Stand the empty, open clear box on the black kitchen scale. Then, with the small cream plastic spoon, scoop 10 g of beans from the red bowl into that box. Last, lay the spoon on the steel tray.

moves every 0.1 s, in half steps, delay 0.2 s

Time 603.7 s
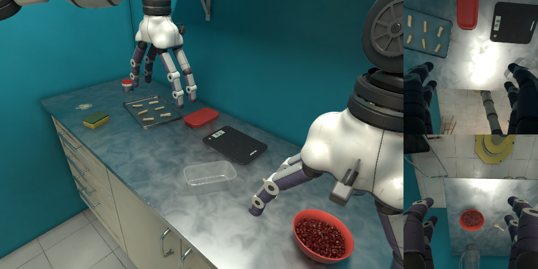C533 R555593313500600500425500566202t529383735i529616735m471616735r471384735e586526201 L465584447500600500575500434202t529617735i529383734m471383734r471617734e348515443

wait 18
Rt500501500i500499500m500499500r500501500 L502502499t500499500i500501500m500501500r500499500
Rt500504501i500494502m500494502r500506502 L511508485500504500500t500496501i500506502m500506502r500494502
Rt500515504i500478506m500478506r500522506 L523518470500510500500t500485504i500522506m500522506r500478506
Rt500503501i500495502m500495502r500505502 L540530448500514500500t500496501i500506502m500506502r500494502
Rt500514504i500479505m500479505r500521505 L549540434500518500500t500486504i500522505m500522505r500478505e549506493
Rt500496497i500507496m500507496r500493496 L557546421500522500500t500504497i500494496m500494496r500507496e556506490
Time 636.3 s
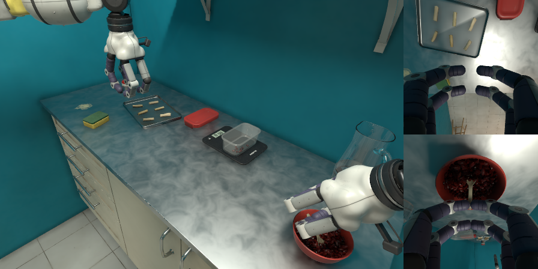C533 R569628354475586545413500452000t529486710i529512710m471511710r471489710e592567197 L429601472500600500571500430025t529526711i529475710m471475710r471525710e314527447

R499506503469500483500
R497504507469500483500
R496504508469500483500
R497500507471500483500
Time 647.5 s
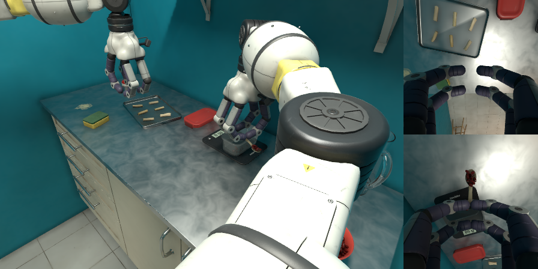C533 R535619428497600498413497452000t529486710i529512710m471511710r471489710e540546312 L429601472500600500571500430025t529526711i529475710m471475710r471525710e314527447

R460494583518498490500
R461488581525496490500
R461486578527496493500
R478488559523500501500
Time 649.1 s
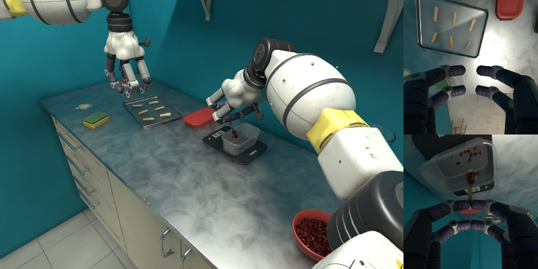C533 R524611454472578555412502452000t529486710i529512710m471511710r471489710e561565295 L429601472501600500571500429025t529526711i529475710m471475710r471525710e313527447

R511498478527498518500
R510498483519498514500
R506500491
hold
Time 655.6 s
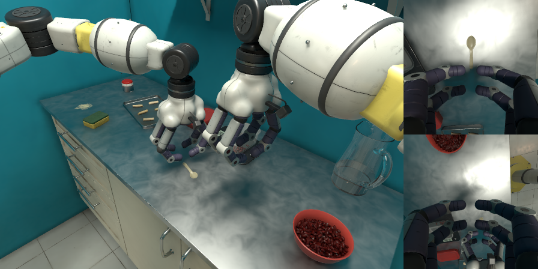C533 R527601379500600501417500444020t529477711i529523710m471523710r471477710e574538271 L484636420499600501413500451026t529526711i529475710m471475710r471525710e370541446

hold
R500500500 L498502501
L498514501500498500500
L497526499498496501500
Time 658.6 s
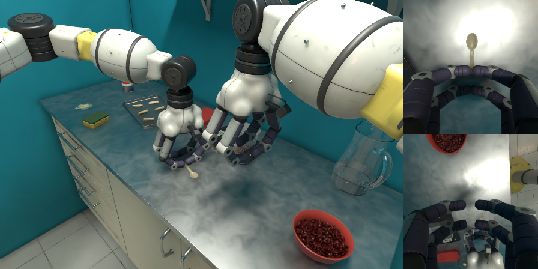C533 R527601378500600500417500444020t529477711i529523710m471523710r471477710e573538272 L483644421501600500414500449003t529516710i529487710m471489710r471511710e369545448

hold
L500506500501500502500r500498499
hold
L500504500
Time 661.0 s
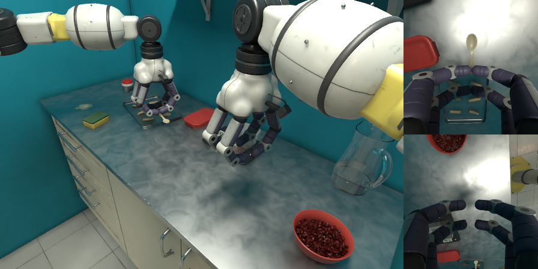C533 R527601379500600500417500444020t529477711i529523710m471523710r471477710e574538272 L451625481501600498416500446001t529515710i529488710m471489710r471511709e337543453

L449498598e486502500
L449500596503498501500e491504501
L449498596e497508502
L453502593506498501500e501506502
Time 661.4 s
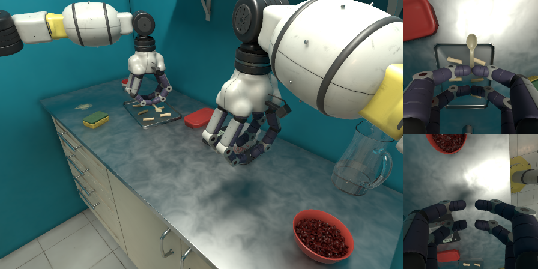C533 R527601378500600500417500444020t529477711i529523710m471523710r471477710e573538272 L440625502500600498417499445001t529515710i529488710m471489710r471511709e334544453

L457512586506496501500e503506501
L467522569
L480534541
L494536516
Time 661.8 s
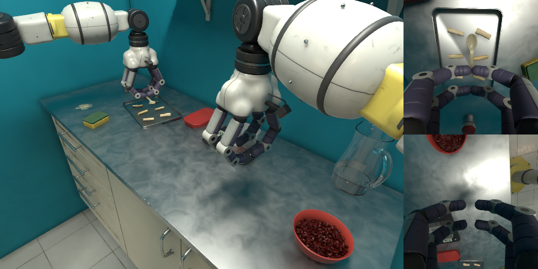C533 R527601378500600500417500444020t529477711i529523710m471523710r471477710e573537272 L431626519501600497418499443001t529515710i529488710m471489710r471511709e334546453

L501522502
L503508498
hold
hold
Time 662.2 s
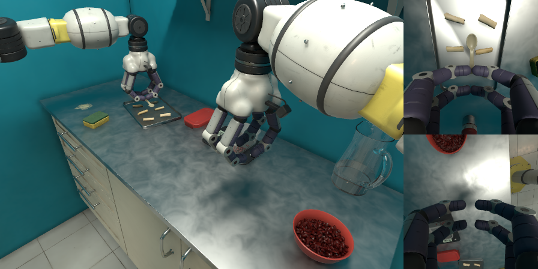C533 R527601378500600500417500444020t529477711i529523710m471523710r471477710e573538272 L428632525500600499418499443001t529515710i529488710m471489710r471511709e335549454

L502516503
L503530505503500501500
L502540503
L503536501
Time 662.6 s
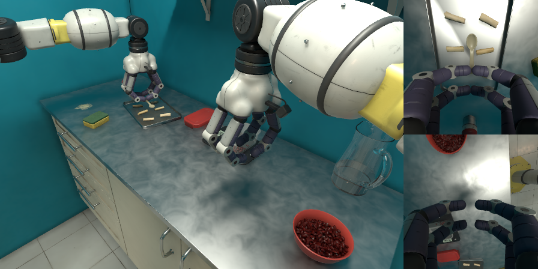C533 R527601378500600500417500444020t529477711i529523710m471523710r471477710e573538272 L428634525500600500418500443001t529515710i529488710m471489710r471511709e334550454

L502524499
L500518500t500498499i500503499m500502499r500498499
Lt500499500i500501500m500501500r500499500
Lt500501500i500499500m500499500r500501500
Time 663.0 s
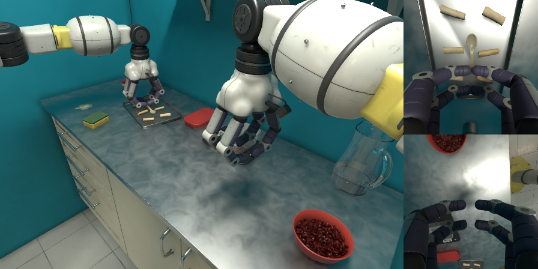C533 R527601378500600500417500444020t529477711i529523710m471523710r471477710e573538272 L429641525500600500418500443001t529515710i529488710m471489710r471511709e335553454

Lt500504500i500497500m500497500r500503500
L500500500t500506500i500494500m500495500r500505500
Lt500508500i500489500m500490500r500509500
Lt500505500r500508500
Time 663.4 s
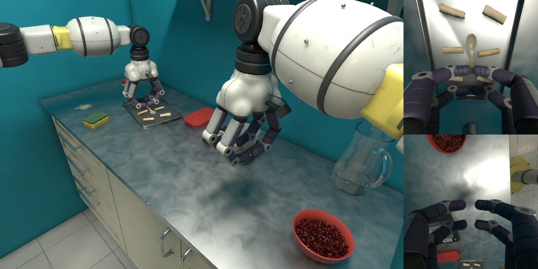C533 R527601378500600500417500444020t529477711i529523710m471523710r471477710e573538272 L429641525500600500418500443005t529517710i529487710m471487710r471513710e334554454

Lm500494501r500506501
Lm500497501
hold
hold
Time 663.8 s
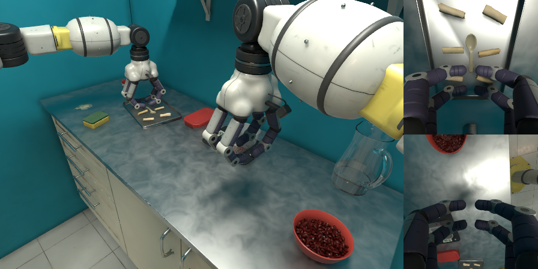C533 R527601378500600500417500444020t529477711i529523710m471523710r471477710e573538272 L429641526500600500418500443021t529523710i529477710m471478710r471522710e334554454

hold
L500480500e502486499
L499460498t500502500i500497500m500497500r500503500e498476497
L498440494e495470496
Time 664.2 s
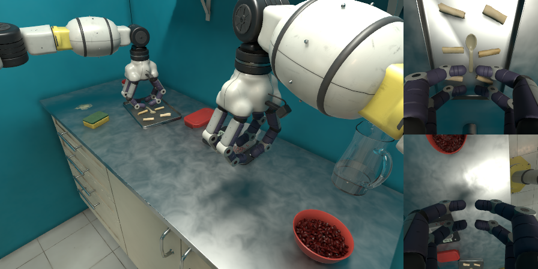C533 R527601378500600500417500444020t529477711i529523710m471523710r471477710e573538272 L429641526500600500418500443021t529523710i529477710m471477711r471522710e334554454

L494434485t500505500i500495500m500495500r500506500e488472496
L487424470m500496500e469466494
L477424453t500505500i500496500m500495500r500505500e457464494
L471420444t500504500i500496500m500496500r500504500
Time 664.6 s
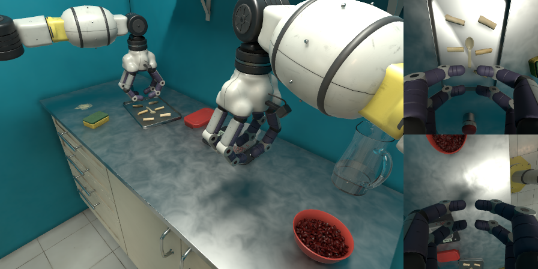C533 R527601379500600500417500444020t529477711i529523710m471523710r471477710e573537272 L428630524500600501418501443027t529526710i529474710m471474711r471526710e333548454

L472428446t500505500i500495500m500495500r500505500
L479446459t500504500i500496500m500496500r500504500
L486466473m500497500
L494484487
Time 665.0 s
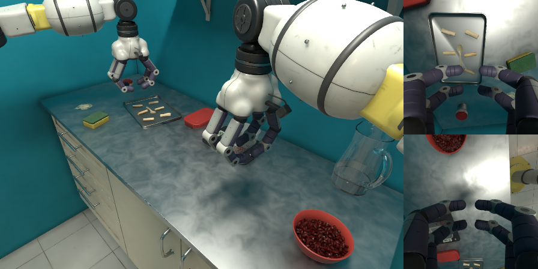C533 R527601378500600500417500444020t529477711i529523710m471523710r471477710e574538272 L422612512501600503418502443040t529533710i529468710m471468711r471532711e321541452

Li500499500
L500502500
hold
hold
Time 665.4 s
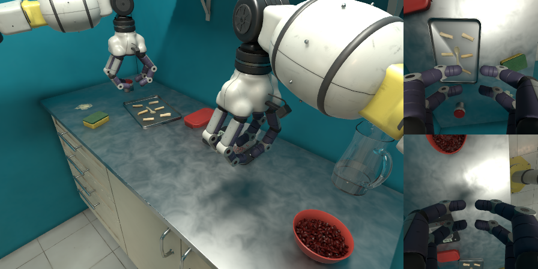C533 R527601378500600500417500444020t529477711i529523710m471523710r471477710e574538272 L421609510500600501418501443043t529534710i529466710m471466711r471534711e319539452

hold
hold
hold
hold
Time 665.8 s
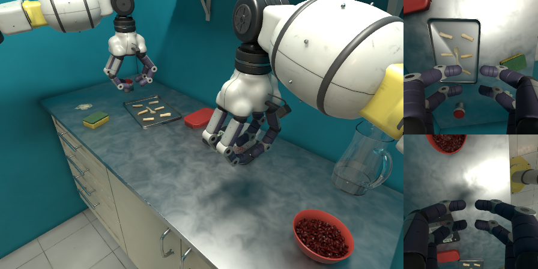C533 R527601378500600500417500444020t529477711i529523710m471523710r471477710e573538272 L421609510500600501418500443044t529535710i529466710m471466711r471534711e319539452

hold
hold
hold
hold
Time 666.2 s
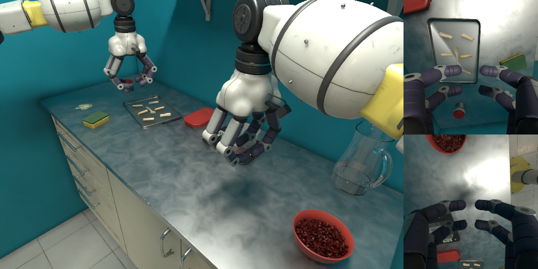C533 R527601378500600500417500444020t529477711i529523710m471523710r471477710e573538272 L421609510500600500418500443044t529535710i529466710m471466711r471534711e319539452

done
